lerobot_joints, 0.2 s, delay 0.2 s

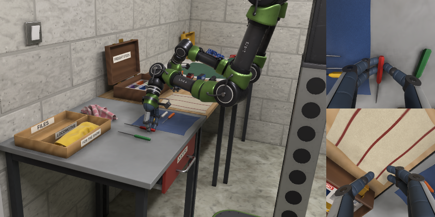R joints -1 5 104 -25 -78 -141, 545 -257 887, 0 0 -100, -77 64 0, 27, tips 0 -23 146, 12 22 147, -12 22 147. L joints -18 8 89 -40 -104 -83, 498 157 817, 0 -1 -100, 5 100 -1, 10, tips 0 14 145, 12 -13 147, -12 -13 147. Torso joints 663. Base. Camera -34 1423 1381, 33 -88 -33, -93 -37 5
{"right_j1.pos": -1.2, "right_j2.pos": 5.3, "right_j3.pos": 103.8, "right_j4.pos": -25.5, "right_j5.pos": -77.8, "right_j6.pos": -140.5, "right_grip.pos": 22, "right_thumb_x.pos": 0.0, "right_thumb_y.pos": -22.7, "right_thumb_z.pos": 145.7, "right_index_x.pos": 11.5, "right_index_y.pos": 21.6, "right_index_z.pos": 147.2, "right_middle_x.pos": -11.5, "right_middle_y.pos": 21.8, "right_middle_z.pos": 146.9, "left_j1.pos": -17.8, "left_j2.pos": 7.8, "left_j3.pos": 89.0, "left_j4.pos": -39.6, "left_j5.pos": -104.5, "left_j6.pos": -82.7, "left_grip.pos": 8, "left_thumb_x.pos": 0.0, "left_thumb_y.pos": 13.9, "left_thumb_z.pos": 145.5, "left_index_x.pos": 11.5, "left_index_y.pos": -12.9, "left_index_z.pos": 146.8, "left_middle_x.pos": -11.5, "left_middle_y.pos": -13.4, "left_middle_z.pos": 146.6, "t1.pos": 663.4, "forward.pos": 0.0, "left.pos": 0.0, "turn_left.pos": 0.0}

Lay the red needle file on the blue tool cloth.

{"right_j1.pos": -1.2, "right_j2.pos": 5.3, "right_j3.pos": 103.7, "right_j4.pos": -25.5, "right_j5.pos": -77.8, "right_j6.pos": -140.5, "right_grip.pos": 22, "right_thumb_x.pos": 0.0, "right_thumb_y.pos": -22.8, "right_thumb_z.pos": 145.6, "right_index_x.pos": 11.5, "right_index_y.pos": 21.7, "right_index_z.pos": 147.1, "right_middle_x.pos": -11.5, "right_middle_y.pos": 22.6, "right_middle_z.pos": 146.9, "left_j1.pos": -17.8, "left_j2.pos": 7.8, "left_j3.pos": 88.9, "left_j4.pos": -39.5, "left_j5.pos": -104.4, "left_j6.pos": -82.7, "left_grip.pos": 0, "left_thumb_x.pos": 0.0, "left_thumb_y.pos": 7.5, "left_thumb_z.pos": 143.5, "left_index_x.pos": 11.5, "left_index_y.pos": -6.7, "left_index_z.pos": 145.8, "left_middle_x.pos": -11.5, "left_middle_y.pos": -8.6, "left_middle_z.pos": 145.0, "t1.pos": 663.3, "forward.pos": 0.1, "left.pos": 0.1, "turn_left.pos": 0.0}
